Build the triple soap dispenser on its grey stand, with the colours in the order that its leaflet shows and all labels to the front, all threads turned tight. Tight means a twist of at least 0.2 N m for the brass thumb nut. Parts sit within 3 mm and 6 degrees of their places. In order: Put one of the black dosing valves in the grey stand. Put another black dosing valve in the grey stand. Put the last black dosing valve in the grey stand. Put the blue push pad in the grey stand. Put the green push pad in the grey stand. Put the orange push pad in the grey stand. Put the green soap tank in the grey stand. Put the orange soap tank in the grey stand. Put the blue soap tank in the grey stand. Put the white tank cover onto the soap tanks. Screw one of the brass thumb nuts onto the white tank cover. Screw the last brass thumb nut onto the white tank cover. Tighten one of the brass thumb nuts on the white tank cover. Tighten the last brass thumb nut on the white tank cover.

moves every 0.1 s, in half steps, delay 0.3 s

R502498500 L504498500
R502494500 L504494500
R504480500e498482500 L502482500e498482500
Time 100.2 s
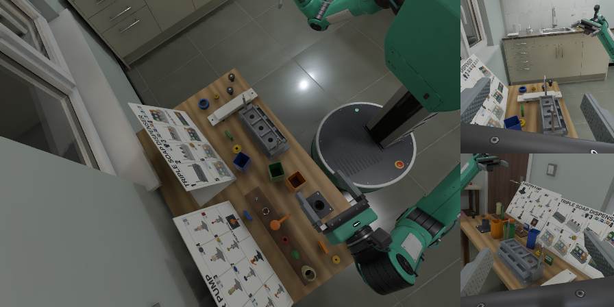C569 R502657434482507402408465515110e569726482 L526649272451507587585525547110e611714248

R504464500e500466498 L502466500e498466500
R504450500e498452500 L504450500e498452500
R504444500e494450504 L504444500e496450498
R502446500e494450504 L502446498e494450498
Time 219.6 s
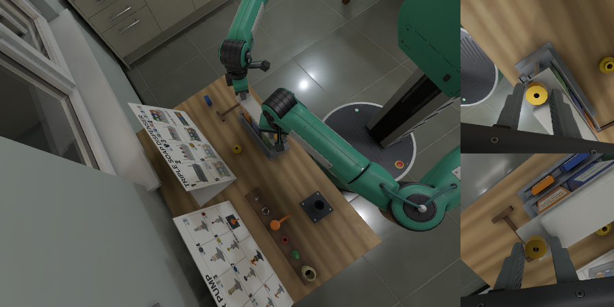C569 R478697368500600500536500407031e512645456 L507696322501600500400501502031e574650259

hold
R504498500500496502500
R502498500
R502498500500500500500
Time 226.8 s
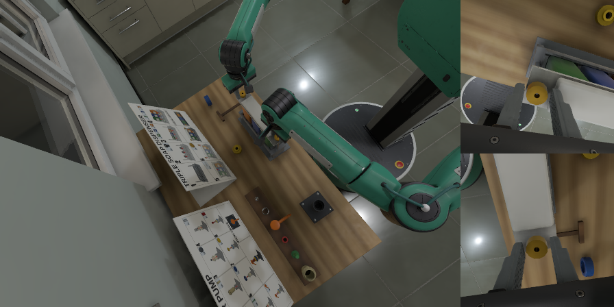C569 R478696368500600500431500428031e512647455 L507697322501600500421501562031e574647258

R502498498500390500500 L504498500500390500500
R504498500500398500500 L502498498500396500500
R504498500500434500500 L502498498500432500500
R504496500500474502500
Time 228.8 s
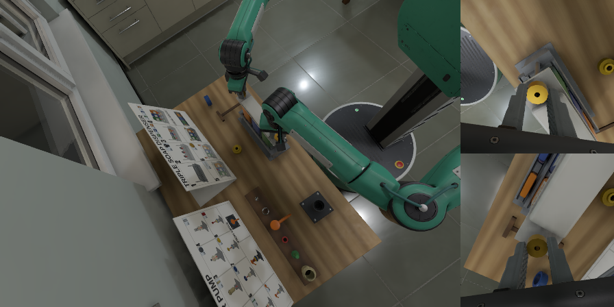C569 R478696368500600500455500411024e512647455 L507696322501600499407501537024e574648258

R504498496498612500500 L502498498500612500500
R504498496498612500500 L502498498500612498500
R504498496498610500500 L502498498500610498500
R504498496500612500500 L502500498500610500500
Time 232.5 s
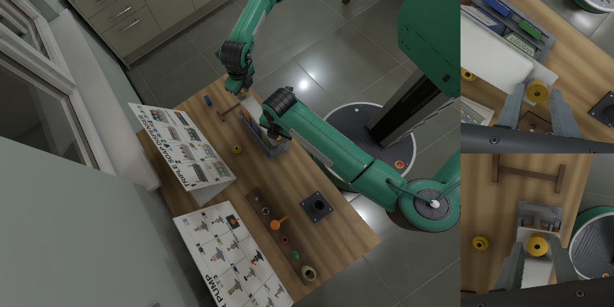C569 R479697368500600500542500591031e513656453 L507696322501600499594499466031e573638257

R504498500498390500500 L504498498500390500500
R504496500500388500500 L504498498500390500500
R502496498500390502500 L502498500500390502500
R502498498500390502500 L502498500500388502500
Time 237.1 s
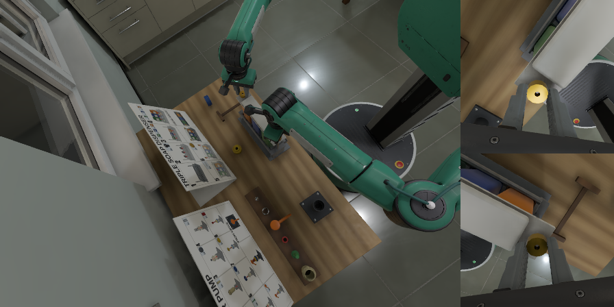C569 R478696369501600501411500545024e512650454 L507696322501600499566500575024e574641257

R504500494498598500500 L502498498502612500500
R504500494498600500500 L502498498502612500500
R504500494498598500500 L502498498500610500500
R504500494500598500500 L502498498500610500500
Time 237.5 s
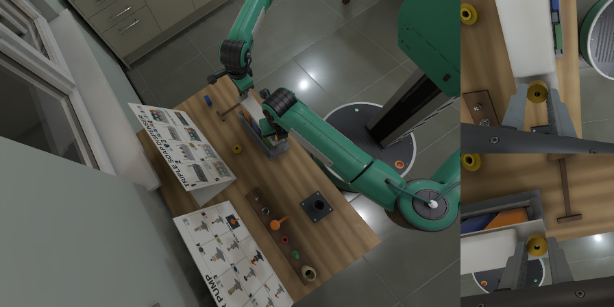C569 R478696368500600501462500593024e513653454 L507696322501600500600499504024e574639257

R504500494500600500500 L502498498500612500500
R504500494500598502500 L502498498500610500500
R504500494500598502500 L502498498500610500500
R504500494498600500500 L502498498500612500500
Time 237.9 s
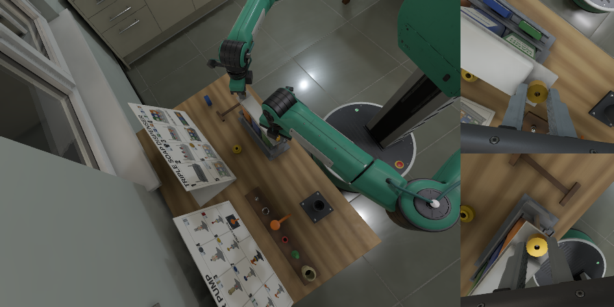C569 R478696368501600500532499595024e513655453 L507696322501600500572499431024e573638257

R504500494498578500500 L504498498500588500500
R504500496500542500500 L504498498500546500500
hold
hold
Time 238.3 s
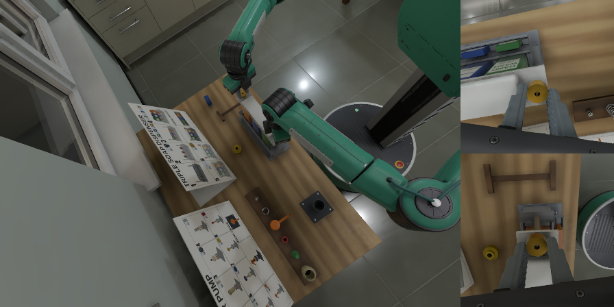C569 R479696368500600500582500557025e514658452 L507696322500600500507500400025e573637257

R502500498500502500531 L502498496500500500531
hold
hold
L504498500
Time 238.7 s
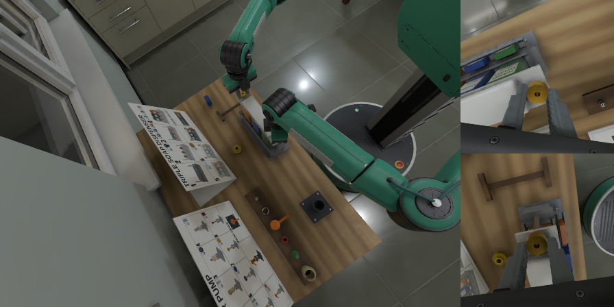C569 R479697368500600500586500552037e514658452 L507696322501600500501500400031e573637257

R502492502 L506494500
R495472512 L511474489
R486452523500498500500 L518452476
R475446542 L531446457
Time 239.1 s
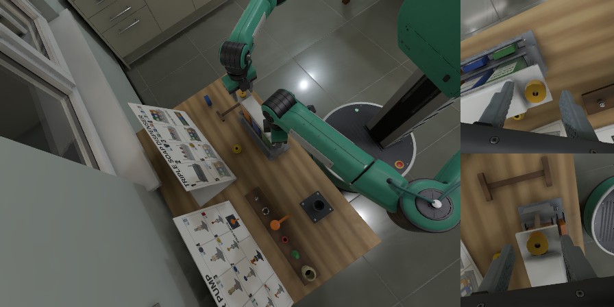C569 R478697368500600500586500551056e514658452 L507696321501600500501500400056e574637257

R466450555e499456532 L544452442
R459454563e501448540 L547456432
R459454565e503454536 L547456432
R461458561 L543460436
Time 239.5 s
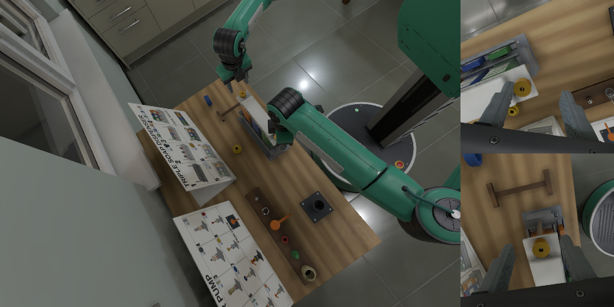C569 R473687376500600500585500552056e514652457 L512687313500600500501500400056e579632249

R464462555 L540464443
R481478534 L525476466
hold
R502498500
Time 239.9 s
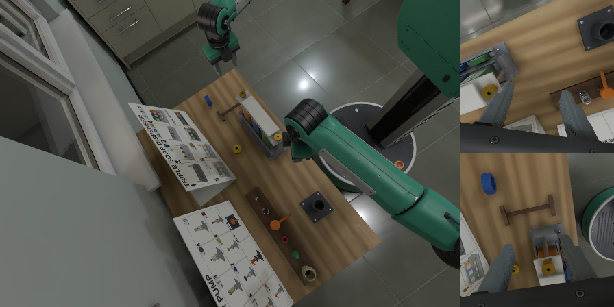C569 R464679388501600500586499552056e515645464 L521678300500600500501500400056e589628237

hold
R502500498500498502516
R498510500503490508500
R490520501503478514500
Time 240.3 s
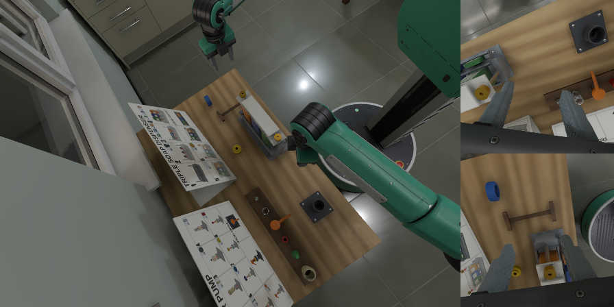C569 R463678390500600500586499552056e515644465 L522677299501600500501500400056e591627236

R484528501505470518500
R482532499506468522500
R482534501506468522500
R484534501506466522500
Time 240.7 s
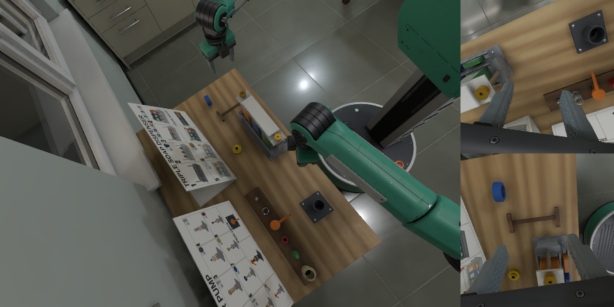C569 R461682390492600502577505563072e516645466 L522677299501600500501500400056e591627236

R482532501506466522500
R482532499506466522500
R482532501506468522500
R482534501506466522500
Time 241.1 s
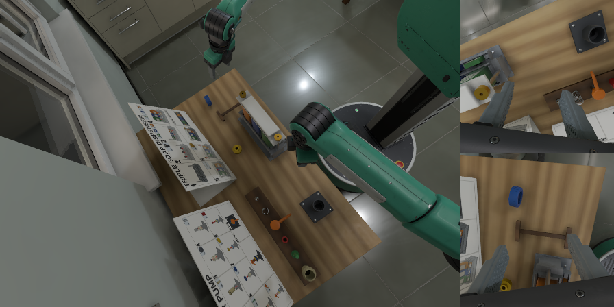C569 R456690390476597502558513580072e517647469 L522677299501600500501500400056e591627236

R482532501506466520500
R482532499506466520500
R484532501506468522500
R484534501506466522500
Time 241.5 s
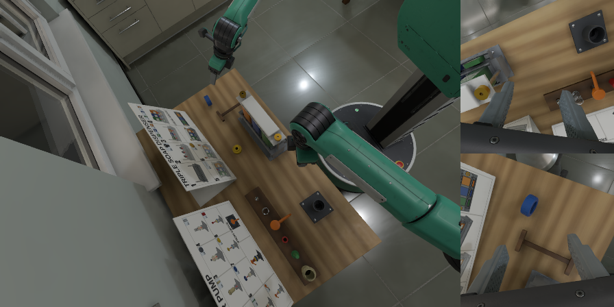C569 R452697391462592498534516593072e520649473 L522677299501600500501500400056e591627236

R482532501506466522500
R480534502506466522500
R482532501506466522500
R482534501506466522500
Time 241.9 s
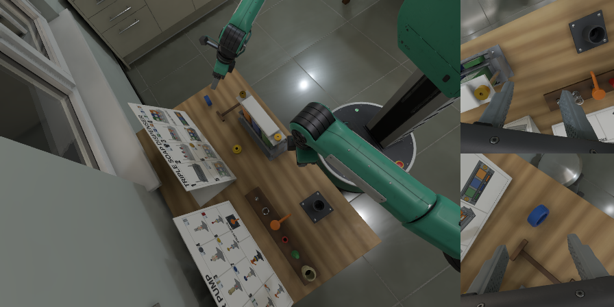C569 R448705391450586491508515599072e523652477 L522677299501600500501500400056e591627236

R482534501506466522500e509506509
R482534501506466522500
R482532499506466522500
R484536499506468522500
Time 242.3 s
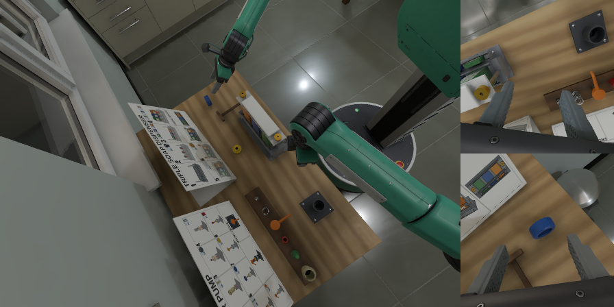C569 R444713391441578481482510598072e525654480 L522677299501600500501500400056e591627236

R486538501505472518500
R488536501503476514500
R496522500501486508500
R500506500500496504500
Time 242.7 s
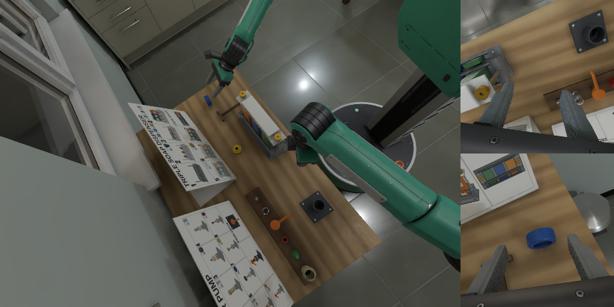C569 R439721391436570470459502591072e527656481 L522677299501600500501500400056e591627236

hold
hold
R491520491
R481542485
